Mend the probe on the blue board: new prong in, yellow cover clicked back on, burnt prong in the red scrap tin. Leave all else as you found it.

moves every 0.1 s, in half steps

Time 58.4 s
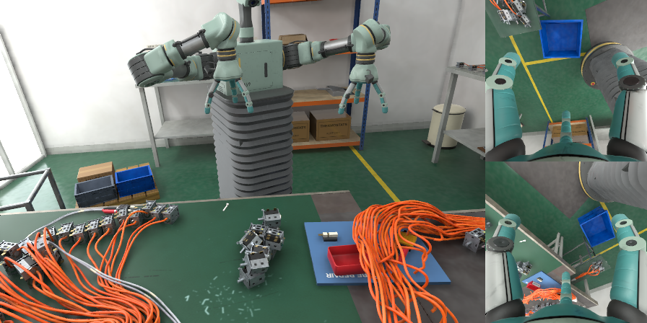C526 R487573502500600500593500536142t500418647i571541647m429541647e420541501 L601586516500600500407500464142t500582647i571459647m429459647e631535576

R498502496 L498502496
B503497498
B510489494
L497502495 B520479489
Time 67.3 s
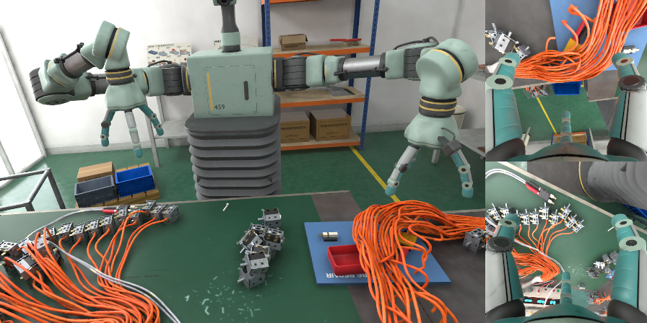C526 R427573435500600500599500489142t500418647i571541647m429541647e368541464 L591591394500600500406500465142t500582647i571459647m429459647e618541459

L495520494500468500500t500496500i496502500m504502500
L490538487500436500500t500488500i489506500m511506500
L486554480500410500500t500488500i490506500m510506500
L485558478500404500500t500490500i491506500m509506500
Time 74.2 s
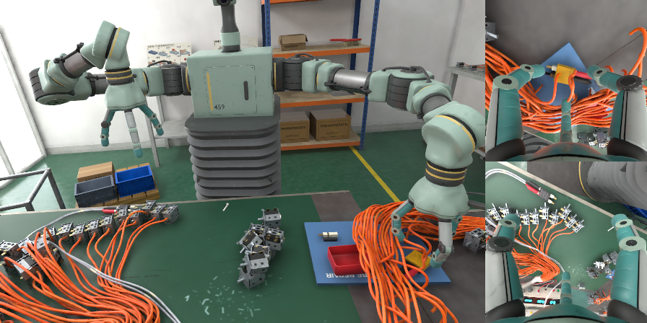C526 R427573435500600500599500489142t500418647i571541647m429541647e368541464 L586613370499600499491499400075t500545646i540477647m460477647e601554440

L506480495502398504500i499500500
L504512494502398504500
L505532496501406502500
L501540497501428502500
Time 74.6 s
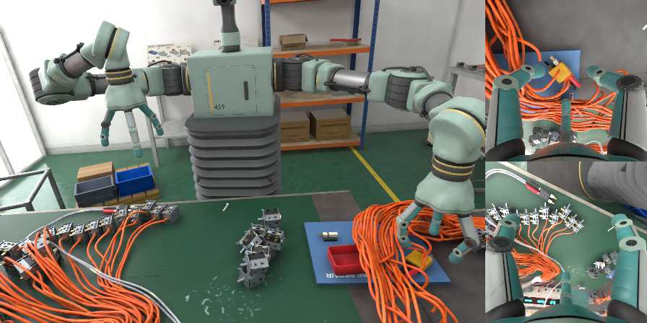C526 R427573434500600500599500489142t500418647i571541647m429541647e368541464 L587612369498600498548500412074t500545646i539477647m461477647e600555439

L500536500500450500500
L498522501498474501500
hold
L499502503
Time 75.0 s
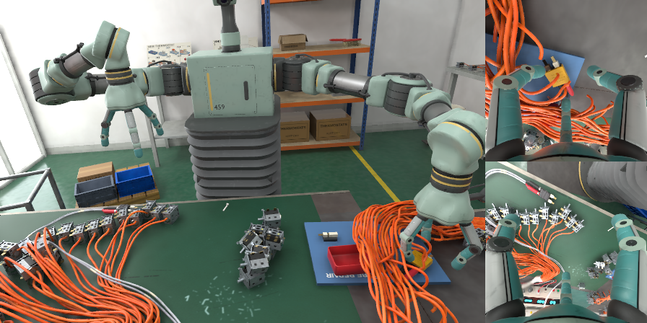C526 R427573434500600500599500489142t500418647i571541647m429541647e368541464 L587617368498600498566500425074t500545646i539477647m461477647e600558440

L499500503500500500500
hold
hold
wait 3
L497518503
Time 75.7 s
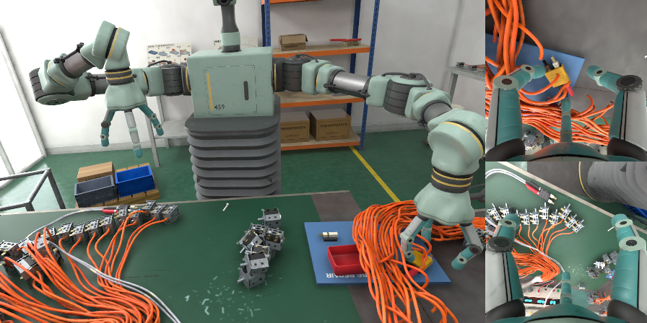C526 R427573434500600500599500489142t500418647i571541647m429541647e368541464 L587617368498600498566500425074t500545646i539477647m461477647e600558439

L498536505500502500500
L498546505
L500542504498502501500
L499534503495500504500
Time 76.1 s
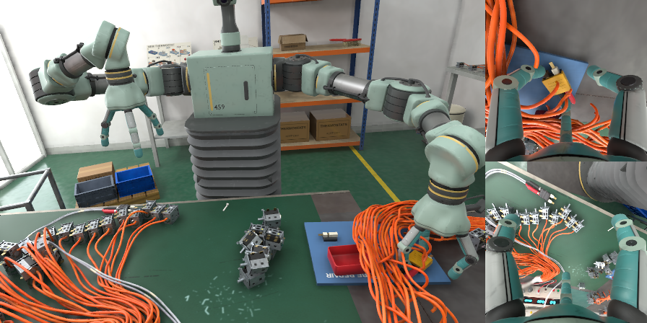C526 R427573434500600500599500489142t500418647i571541647m429541647e368541464 L587623368497600498565500424074t500545646i539477646m461478647e600561440

L500526504494500505500
L500524504495500504500
hold
L501520502
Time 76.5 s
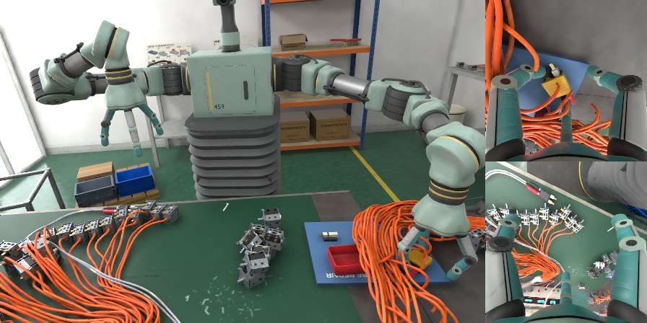C526 R427573435500600500599500489142t500418647i571541647m429541647e368541464 L587624369494600496566500425073t500545646i539478645m461479646e601563441

L501512502501500497500
L499498503502500495500i500499502
L499482503504496494500
L496464506503488497500i501499502m500498501
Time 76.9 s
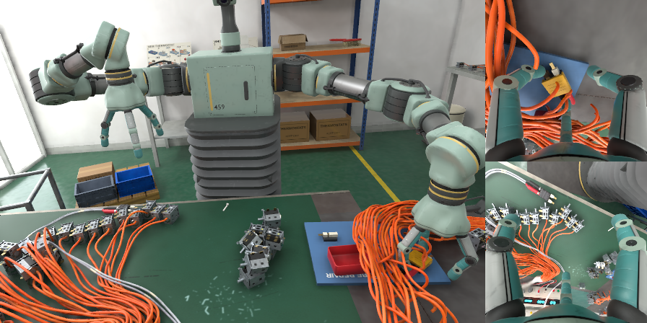C526 R427573434500600500599500489142t500418647i571541647m429541647e368541464 L587623368497600498566501425074t500545646i539477647m461477647e600562440

L492448510500476500500m500499500
L488456517497460503500i500500499
L485478520499446507500m500501500
L486504517500446509500
